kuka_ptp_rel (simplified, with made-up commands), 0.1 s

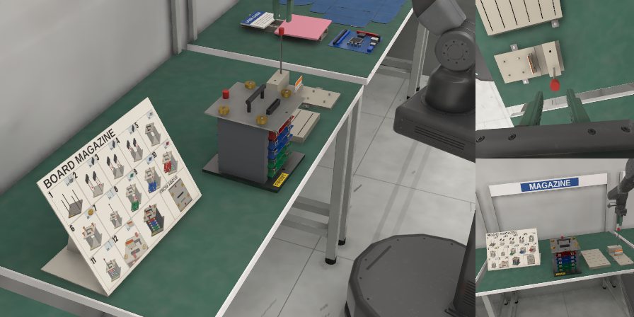R joints -11 44 67 0 68 92, 645 44 1058, 0 0 -100, 99 15 0, 35. Torso joints 537. Base. Camera -606 1736 1906, 54 -63 -55, -76 -65 0

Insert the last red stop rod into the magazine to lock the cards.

PTP_REL {A1 -0.10, A2 0.52, A3 0.27, A4 0.00, A5 -0.78, A6 0.10}
